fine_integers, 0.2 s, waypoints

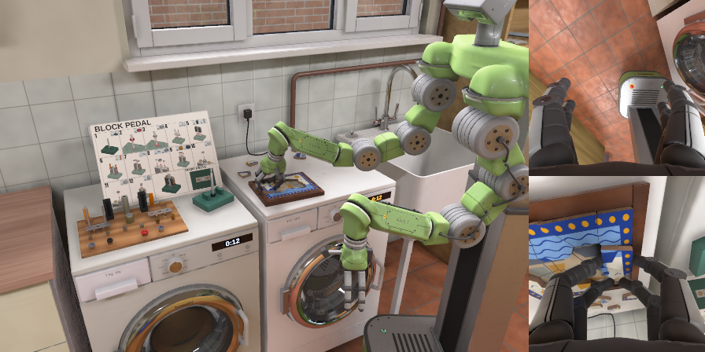R 639 -222 893, 21 -33 -92, 94 33 10, 37, tips 18 -25 147, 18 28 147, -18 10 144, -18 -12 144. L 380 257 811, 0 0 -100, 0 -100 0, 126, tips 18 74 147, 18 -74 147, -18 -74 147, -18 74 147. Base. Camera 567 1179 1603, 5 -90 -43, -100 -5 -1
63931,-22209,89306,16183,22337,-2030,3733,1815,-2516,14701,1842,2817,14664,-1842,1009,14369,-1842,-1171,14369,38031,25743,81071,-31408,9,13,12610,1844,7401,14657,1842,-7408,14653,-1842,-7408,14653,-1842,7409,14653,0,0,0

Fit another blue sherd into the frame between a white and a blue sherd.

63946,-22259,88730,16148,22357,-2062,2204,1815,-1674,14484,1842,1618,14360,-1842,1042,14383,-1842,-1204,14382,38027,25693,81081,-31408,9,14,12610,1844,7402,14656,1842,-7410,14652,-1842,-7410,14652,-1842,7410,14652,16,5,0
